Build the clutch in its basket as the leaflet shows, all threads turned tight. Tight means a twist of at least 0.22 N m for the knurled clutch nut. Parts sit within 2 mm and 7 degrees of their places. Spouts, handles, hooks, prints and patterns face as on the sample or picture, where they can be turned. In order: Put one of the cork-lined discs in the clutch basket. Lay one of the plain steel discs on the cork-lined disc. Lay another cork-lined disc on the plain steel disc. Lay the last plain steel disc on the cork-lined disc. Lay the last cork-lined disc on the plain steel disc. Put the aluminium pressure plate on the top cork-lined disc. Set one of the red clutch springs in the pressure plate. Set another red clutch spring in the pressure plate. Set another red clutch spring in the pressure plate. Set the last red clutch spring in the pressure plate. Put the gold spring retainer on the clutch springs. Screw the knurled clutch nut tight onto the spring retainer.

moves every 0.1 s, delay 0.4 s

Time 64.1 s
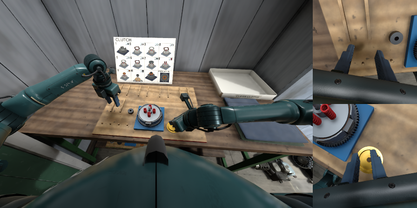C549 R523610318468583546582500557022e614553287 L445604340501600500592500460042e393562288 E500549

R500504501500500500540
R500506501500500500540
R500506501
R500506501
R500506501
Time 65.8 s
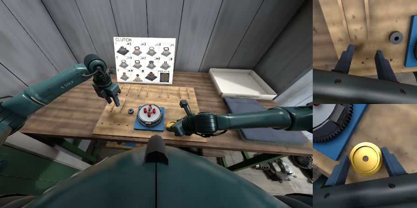C549 R523619318468583546582500558063e614558286 L445604340501600500592500460042e393562288 E500549

hold
hold
hold
hold
hold
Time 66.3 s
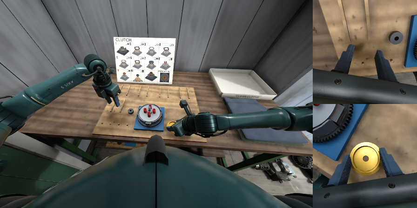C549 R523619318468583546582500558056e614558286 L445604340501600500592500460042e393562288 E500549

R500497500
R500489500
R497476502500502500500
R493464503500505500500e493482513
R486457507500508499500
R477457511500509499500
R468463515500510500500
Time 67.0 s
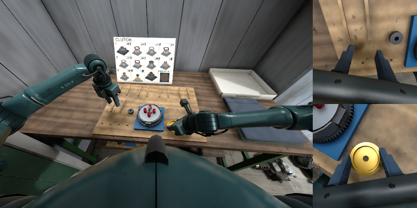C549 R523616318468583546582500557055e614557286 L445604340501600500592500460042e392562288 E500549

R461470518500511500500
R458480518500510500500e448490530
R459488517500508500500
R467495514
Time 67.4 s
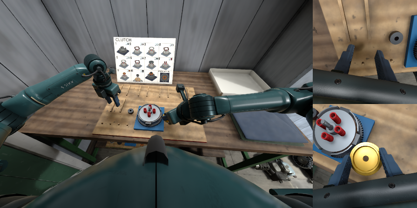C549 R517601321473583549587499549055e607550295 L445604340501600500592500460042e393562288 E500549

R477499509
R488500505
R495500502
R499500501
